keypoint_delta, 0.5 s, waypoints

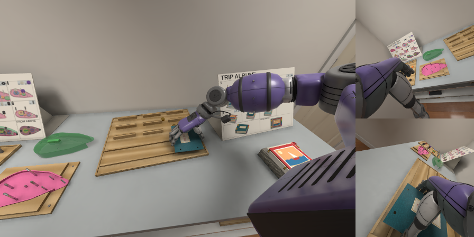R 42 409 353, -1 100 -2, -98 -1 -18, 96, tips 16 -17 120, 21 112 120, 4 112 122, -12 111 119. L -423 88 -108, 0 100 0, 49 0 -87, 96, tips 15 12 123, 21 -106 124, 4 -106 125, -13 -107 122. Base. Head -29 39. Camera 450, 0 63 78, 100 0 0

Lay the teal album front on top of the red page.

R538442477501500467499500539t499508502i500495502m500498501r500496501 L500500500 B500500500
